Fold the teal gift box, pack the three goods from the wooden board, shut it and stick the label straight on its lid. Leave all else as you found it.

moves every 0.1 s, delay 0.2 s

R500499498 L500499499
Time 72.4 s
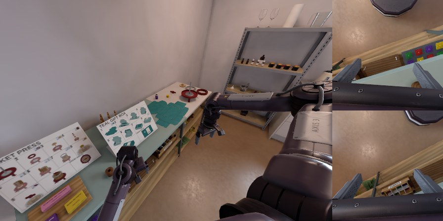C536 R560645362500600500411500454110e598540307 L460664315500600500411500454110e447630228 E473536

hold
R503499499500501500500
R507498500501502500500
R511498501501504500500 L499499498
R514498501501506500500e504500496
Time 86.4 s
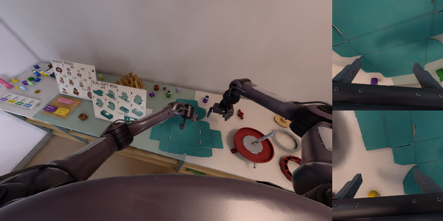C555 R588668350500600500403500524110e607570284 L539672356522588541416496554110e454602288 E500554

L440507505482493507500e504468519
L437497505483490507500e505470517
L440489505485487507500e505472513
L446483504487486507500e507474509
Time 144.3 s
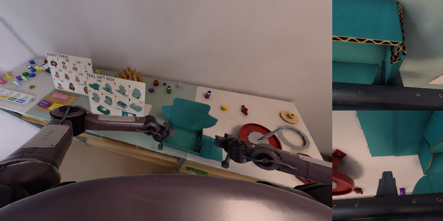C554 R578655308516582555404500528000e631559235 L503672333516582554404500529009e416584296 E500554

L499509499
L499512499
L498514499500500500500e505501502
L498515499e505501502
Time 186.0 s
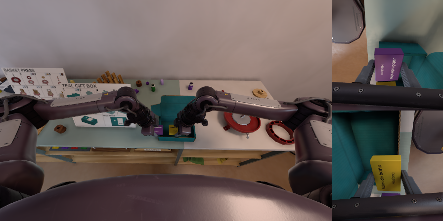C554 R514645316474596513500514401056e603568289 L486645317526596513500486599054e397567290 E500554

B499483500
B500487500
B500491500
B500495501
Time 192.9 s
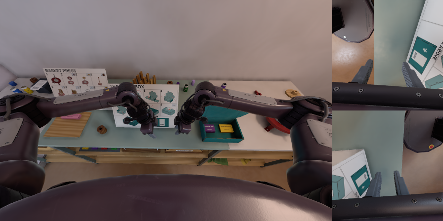C554 R515645315474597500500500400026e601569291 L485645315526597500500500600062e399567291 E500554

B502568500
B502569500
B502569500
B502569500
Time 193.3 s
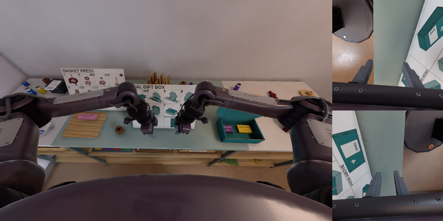C554 R515645315474597500500500400026e601569291 L485645315526597500500500600062e399567291 E500554

B501569500
B501567500
B502566500
B502565500
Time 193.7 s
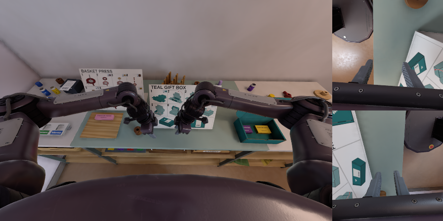C554 R515645315474597500500500400026e601569291 L486645315526597500500500600062e399567291 E500554

B502563500
B502562500
B502560500
B501558500
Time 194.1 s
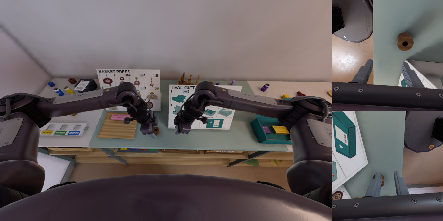C554 R515645315474597500500500400026e601569291 L486645315526597500500500600062e399567291 E500554

B501555500
B501552500
B502549500
B502547500
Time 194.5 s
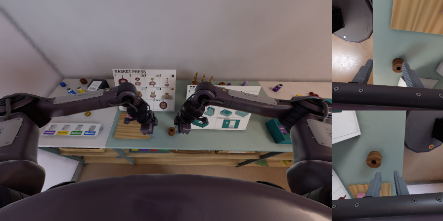C554 R515645315475597500500500400026e602569291 L486645315526597500500500600062e399567291 E500554

B501543500
B501539500
B501536500
B501532500
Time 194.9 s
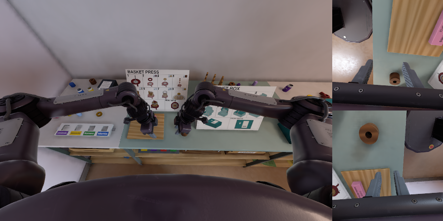C555 R515645315475597500500500400026e602569291 L486645315526597500500500600062e399567291 E500554

B500528500
B500525500
B501521500
B501516500
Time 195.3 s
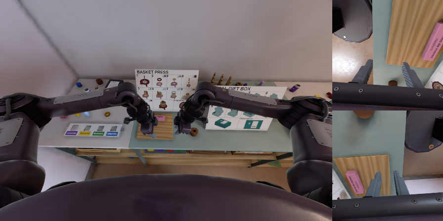C554 R515645315475597500500500400026e602569291 L486645315526597500500500600062e399567291 E500554

B500511500
B500507500
B500504500
hold
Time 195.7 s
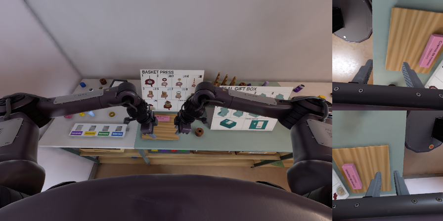C555 R515645315475597500500500400026e602569291 L486645315526597500500500600062e399567291 E500554

hold
L504508517498500500500
L507516536497500500500
L508519542496501500500
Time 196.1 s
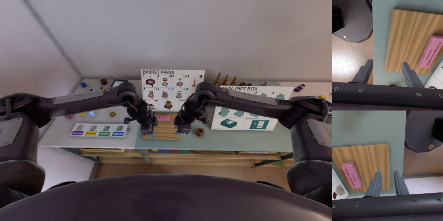C554 R515645315474597500500500400026e601569291 L486645315526597500500500600062e399567291 E500554

L508519542496501500500
L508519542497500500500
L507518541497500500500
L507518541496500500500e548499516
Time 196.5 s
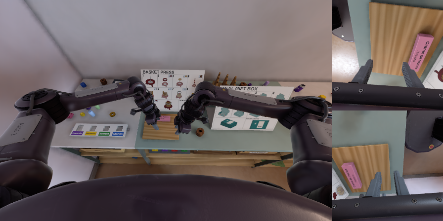C555 R515645315474597500500500400026e601569291 L489653332526596494501506600062e410569298 E500554

L507517539497500500500e554494516
L504509524499500500500e537494510
L500502508
hold
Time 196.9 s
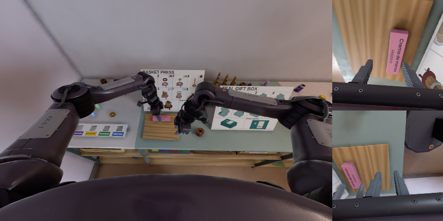C555 R515645315474597500500500400026e601569291 L492662350526596487502513599062e430569305 E500554

hold
hold
hold
L499514498500500500497
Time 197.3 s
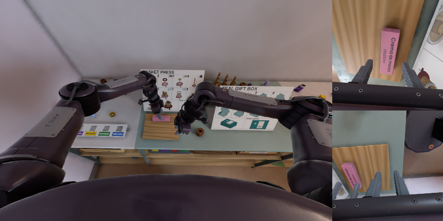C554 R515645315474597500500500400026e601569291 L492662353526596488502512599062e433568305 E500554

L499526497
L499523497
L499513498
L499506498501500500497
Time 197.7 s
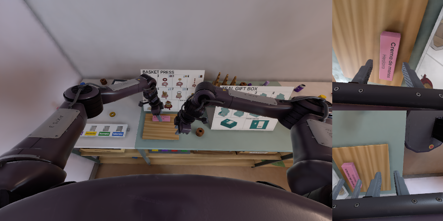C555 R515645315474597500500500400026e601569291 L492668352526596487502513599062e435571305 E500554

hold
hold
L499499499500500500497
hold
